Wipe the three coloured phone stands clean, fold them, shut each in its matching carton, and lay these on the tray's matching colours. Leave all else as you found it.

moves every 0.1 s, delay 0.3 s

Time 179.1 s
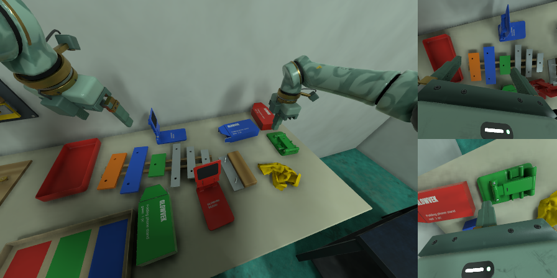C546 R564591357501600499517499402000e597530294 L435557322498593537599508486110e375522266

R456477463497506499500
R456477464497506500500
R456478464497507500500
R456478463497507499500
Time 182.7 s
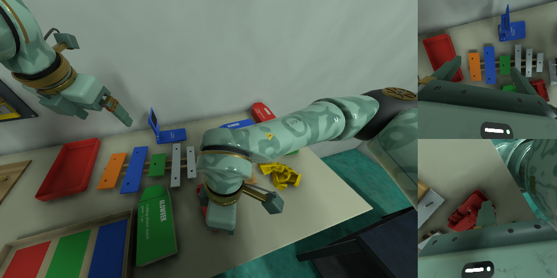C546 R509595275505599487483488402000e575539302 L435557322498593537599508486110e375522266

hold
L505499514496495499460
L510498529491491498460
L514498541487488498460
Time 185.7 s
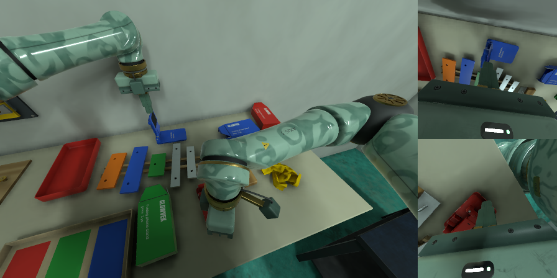C546 R509600274505599487483488402000e575541302 L448573355500600500598500522000e407524295

L526517505
L524519505
L522520504
L520521504
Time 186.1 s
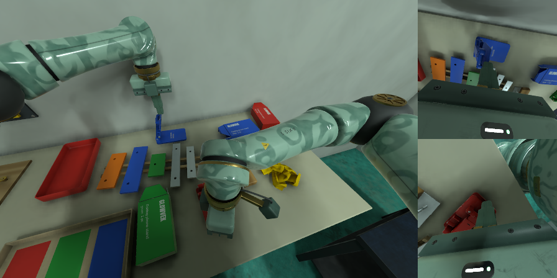C546 R509600274505599487483488402000e575541302 L458575357500600500598500521000e415525299

L519523504
L516525503
L513525502
L509525501
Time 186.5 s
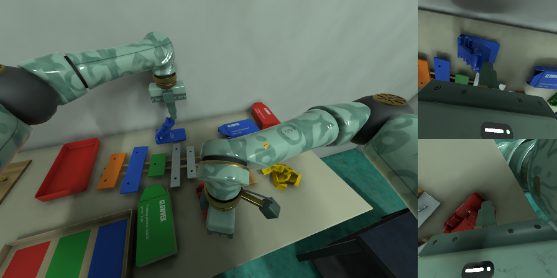C546 R509600274505599487483488402000e575541302 L468583359500600500598500521000e423529302

L506525500
L503524500
L501521500
L501512500
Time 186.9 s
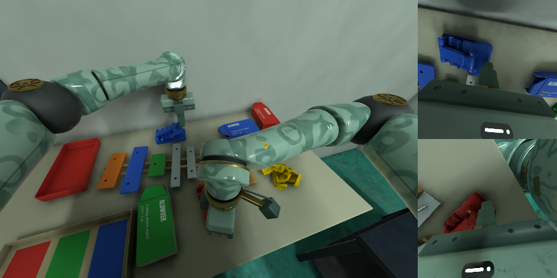C546 R509600274505599487483488402000e575541302 L473594360500600500598500521000e429536303

hold
hold
hold
R501481502500507499500 L500486498500503500500
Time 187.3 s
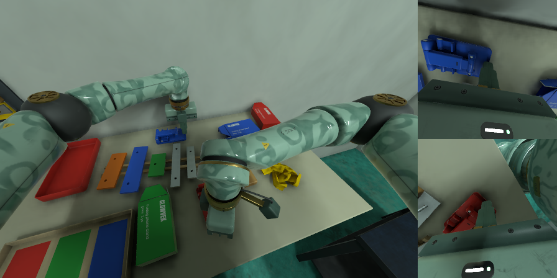C546 R509600274505599487483488402000e575541302 L474602360500600500598500521000e430540303

R502463507500517497500 L498471495501508500500
R506461521500529495500 L495467488503519499500
R511469537499539494540 L491476480504531500540
R515481549498543494540 L488487475504536500540
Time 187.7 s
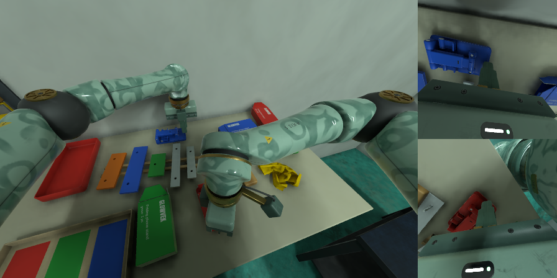C546 R509594275505599487476488404000e576539302 L474599360500600500598500518000e429539303

R516491553497544494540 L485493473504537499540
R516497554497544494540 L479495477504537498540
R516500554496544494540 L474497485504537498540
R516501555495544495521 L472498499504537497513
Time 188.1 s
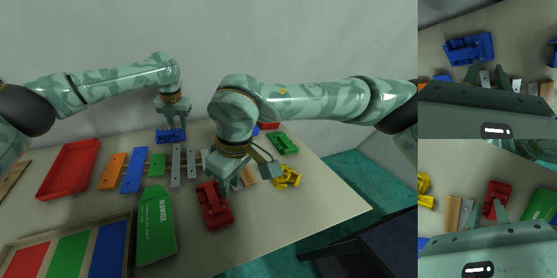C546 R514583292504598481426490433040e583532300 L470590351502600506596500473046e417535300

R516501555495544496500 L472499510503537497500
R515501555495544497500 L473500516502537497500
R515501555495544499500 L475503517502536496500
R514501556495543500500 L481512514502529496500
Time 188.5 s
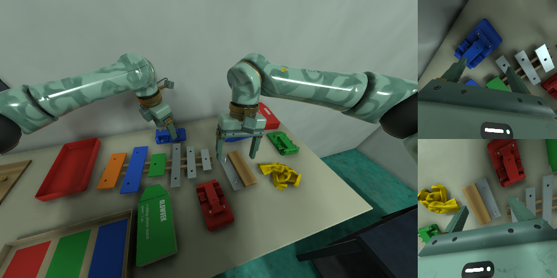C546 R520582315495596473400493494090e588534298 L459589348511599509568499426088e401540294

R514501557495544500500 L487518509502520498500
R514503557495544501500 L494513504501510499500
R513505555496542503500 L498504500
R511513544498534503500
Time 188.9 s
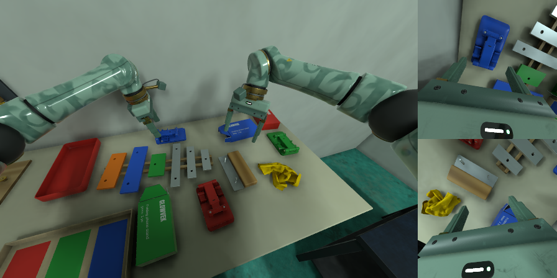C546 R526582339478594473417497556090e586536299 L450592354520598504526499404088e399547292

R508519531499525502500
R504515517500513500500
hold
hold
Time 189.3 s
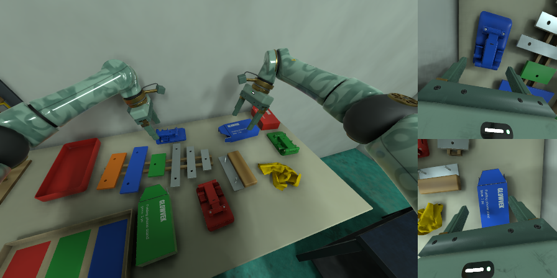C546 R531586361461591483460500592090e577540302 L449595355521598504521499402088e399549292

R500500499501500500500
R500500500
R499501500 L500501500500501500500
R495504497 L501508500
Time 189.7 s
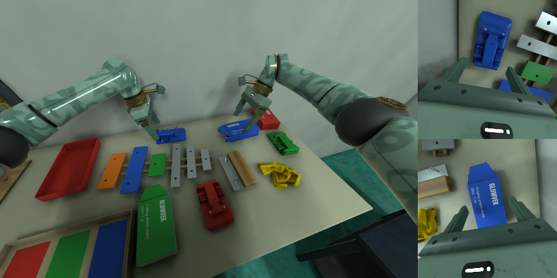C546 R532588363460591486467500594090e575542302 L449594355521598504521500402088e399549292

R492509496 L502515499500501501500
R494512497 L501517499
R497513498 L500516499
R500514498 L500515499
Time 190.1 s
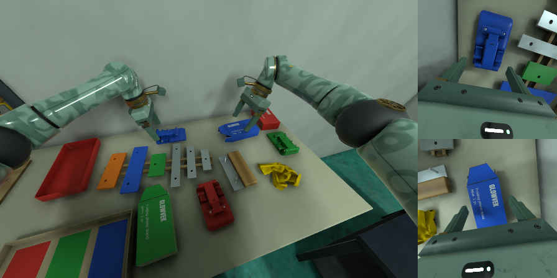C546 R530590363460591486467500594090e575543302 L449597355521598504520499402088e399550292

R500513499 L500514499
R500507500 L500508500
hold
hold
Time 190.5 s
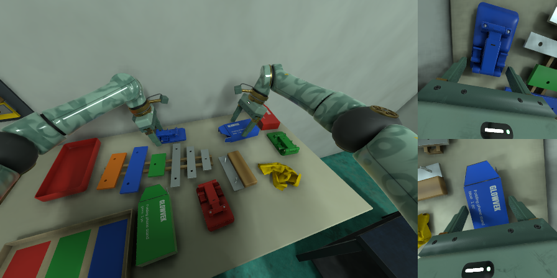C546 R529596362460591486467500594090e576546302 L449604355520598503520499402088e399554291

hold
R500500499500500500482 L500502499500500500460
L500502499500500500460
L500502499500500500460
L500502500500500500490
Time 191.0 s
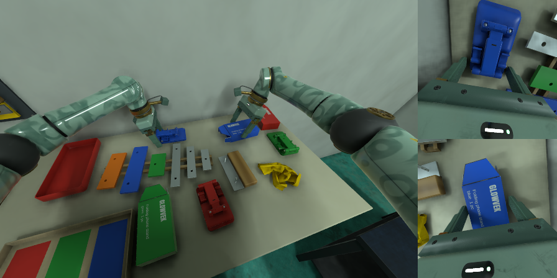C546 R529597363460591486467500594090e575547302 L449605355520598504520500402088e400555291

L500502500500500500490
L500502500500500500490
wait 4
R499482497500501501500 L501484498
R499465490500502502500 L502468495500501500500
R498463474499504503500e535496490 L504458485500505501500
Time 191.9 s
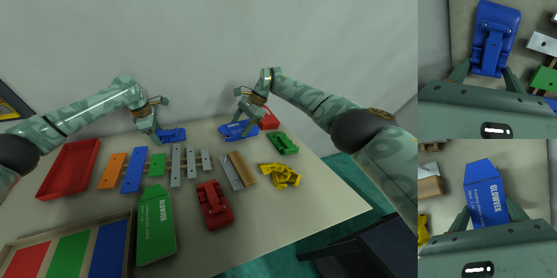C546 R529597362460591486467500594077e575547302 L449605355520598504520500402073e400555292

R497472460499507504500 L506460474499509502500
R496480451498508506500 L510467464498512502500
R494485445497509507500 L512474455498513502500
R492487442497509507500 L513477449498513502500
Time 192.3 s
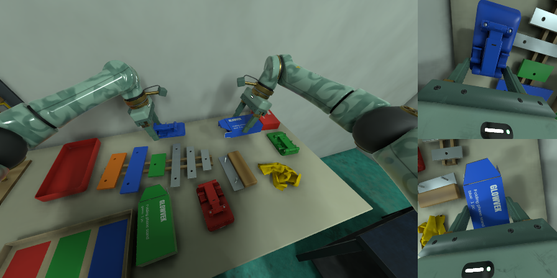C546 R529585355457590488472499596077e584545300 L450593351519598503515500401073e398550291

R490488441498509506500 L513479448498513503500
R485487443498509506500 L513477449498514503500
R479485447498508506500 L513473452498514503500
R474483455499507506500 L509469461498512502500
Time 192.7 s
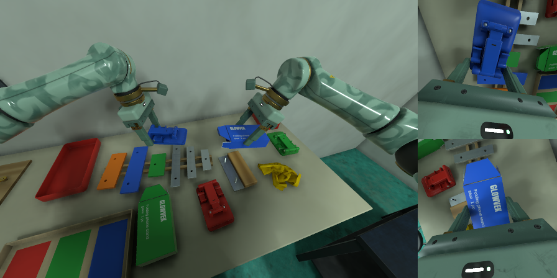C546 R527579332449586494486499599077e604552289 L455582331515599498496498400073e392542288

R472484465499507505500 L505468473498510502500
R480489479499505504500 L503477485498506501500
R491495492 L502490494
L501498499500501500500
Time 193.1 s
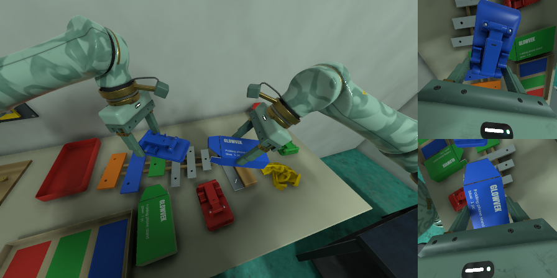C546 R518573311442582500498499600077e611556284 L460570313510599493477496403073e390533286

L500499500
L500499499500500500500
L506501501500501501500
L516505503500504502500
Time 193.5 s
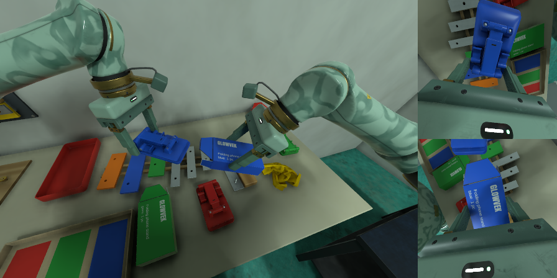C546 R514571307440580501502500600077e609557284 L460566311509599492473495404073e391528286

L521506503
L521504501
L516502505501498499500
L510501512502495499500
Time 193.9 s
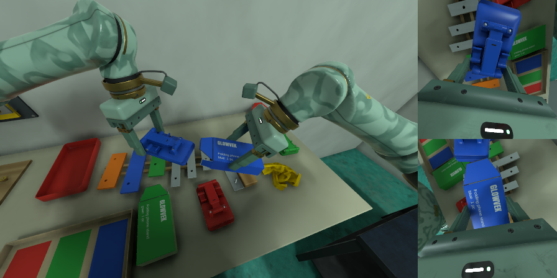C546 R514571307440580501501500600077e609557284 L465568312506599491470494405073e395528289

L505501506503489499500
L504500491504483500500
L503499481504483500500
L503499480502488499500
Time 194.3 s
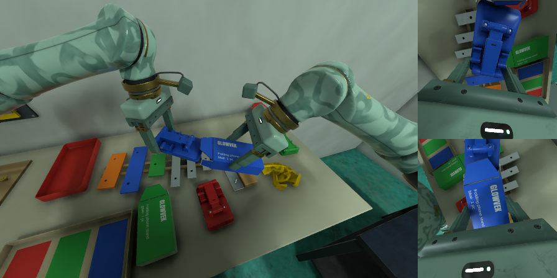C546 R514571307440580501501500600077e609557284 L471569315507600494476496403073e400529292

L504501486501493499500
L507502494
L510502498
L512503499
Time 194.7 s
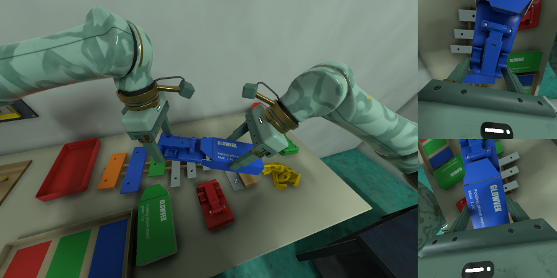C546 R514571308440580501501500600077e609557285 L472569309508600500497501400073e398526291

L516504499500500501500
L519504499500500502500
L522502499500500503500
L524501498500500505500
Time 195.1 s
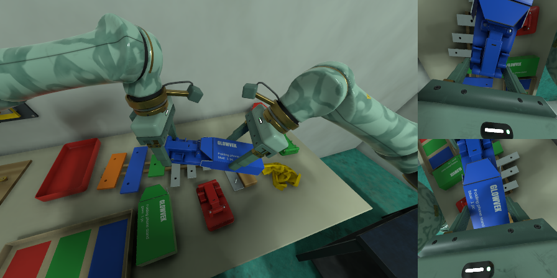C546 R514571307440580501501500600077e609557285 L477571308508600500498501400073e401526292

L525501498500500504500
L524501499500500502500
L516501499501500501500
L506500499
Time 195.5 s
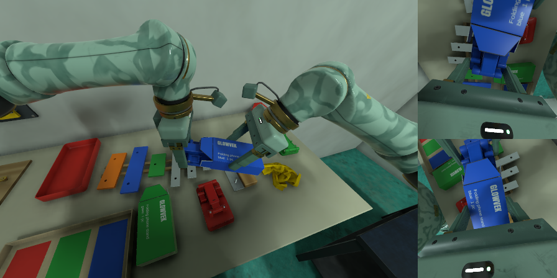C546 R514571307440580501501500600077e609557285 L486573307501600500498500400073e412523297

hold
hold
R500500499500500500490 L500499499500500500514
hold
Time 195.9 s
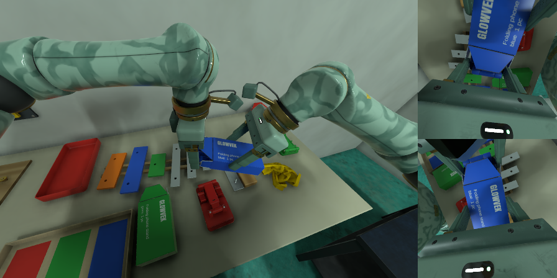C546 R514571307440580501501500600077e609557285 L492573307499600501498501400073e420522299

hold
hold
hold
L493499500500500495500
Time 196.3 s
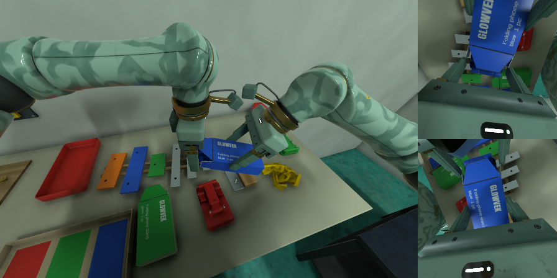C546 R514571307440580501501500600076e609557285 L492573307499600501498501400087e420521299

L483497500499500488500
L478495500499501481500
L478495500499501476460
L486497500500500473460
L495498499500500471460e459548473
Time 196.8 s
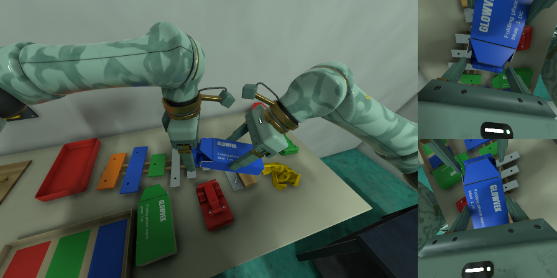C546 R514571307440580501501500600076e609557284 L489572307508600500499501400087e413525298

L507500499500500477467
L517503500499500486500
L523505499499500493500
L523505499500500497500
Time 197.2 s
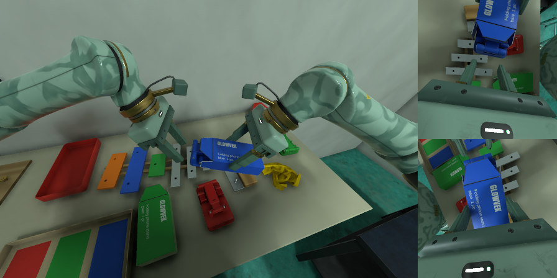C546 R514571307440580501501500600076e609557285 L483571307546589500498501400033e391543287

L516503498
L508501499500500499500
L499502499
L492506500
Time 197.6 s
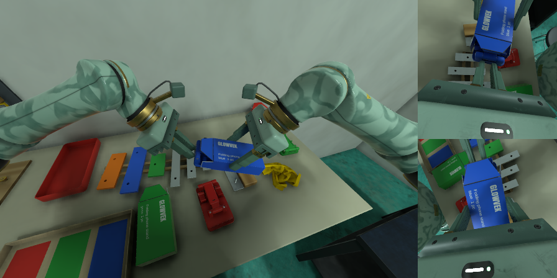C546 R514571307441581501501500600076e609557284 L491573307558582499498501400014e393550288

L493508500
L499509499
L505506499
L509502499
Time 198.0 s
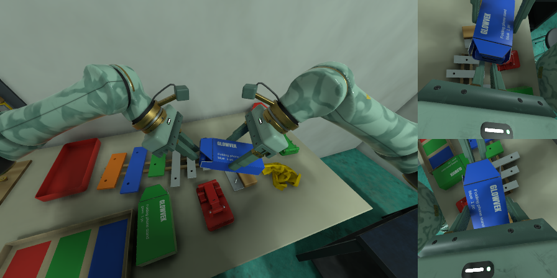C546 R514571307440580501501500600076e609557284 L491574307558581499498500400014e393551288

L510500499
L509499499
L511499499
L514499499
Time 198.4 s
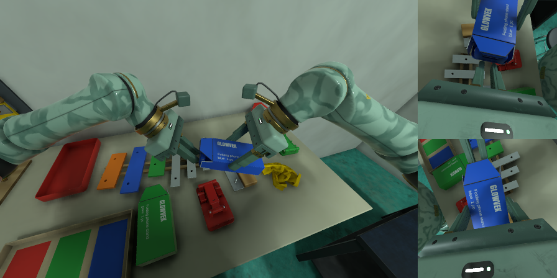C546 R514571307440580501501500600076e609557285 L493577307558581499498500400014e394553288

L507496499500500497500
L495491500500500492500
L492491500500500489500
L499494499500500488500
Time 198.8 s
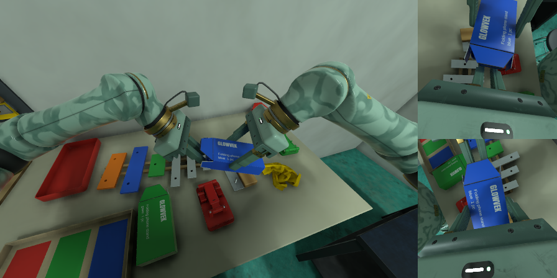C546 R514571307440580501502500600076e609557284 L497577307558581499498500400014e398553291

L511498499500500491500
L519503499500500495500
L516504499
hold
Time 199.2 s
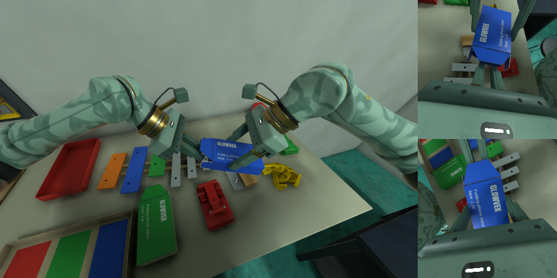C546 R514571307440580501501500600076e609557285 L496574307569572499498500400014e393558286

L492497499501500505500
L478494500501500512500
L470492500500500520500
L469491499500500526540
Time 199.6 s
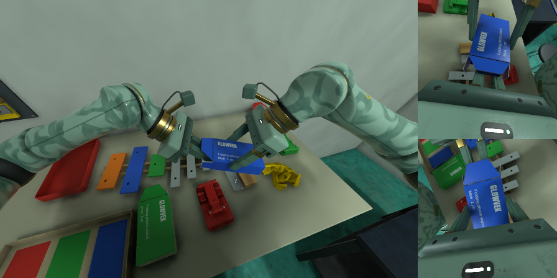C546 R514571307440580501501500600076e609557284 L502575307572569499498500400014e396560288

L478493499500500531540
L489495499501500535540
L500496500501500535540
L507496500501499533500
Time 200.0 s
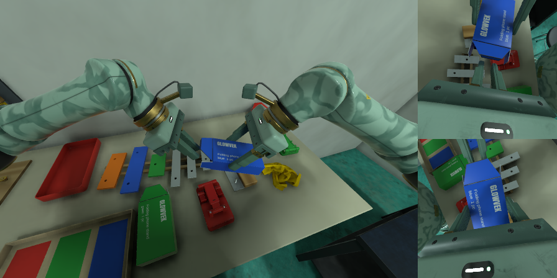C546 R514571307440580501501500600076e609557284 L492573307556583499498501400016e396546290

L512497499501499528500
L516497499501500522500
L512498499501500513500
L505499499501500505500
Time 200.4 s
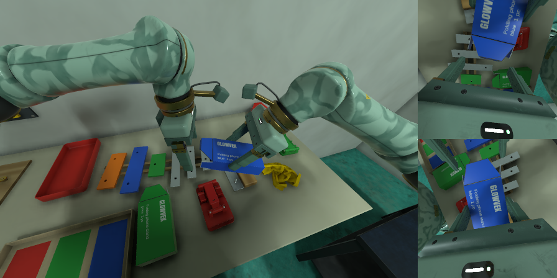C546 R514571307440580501501500600076e609557284 L489571307510600500498500400094e416522298

hold
hold
hold
hold
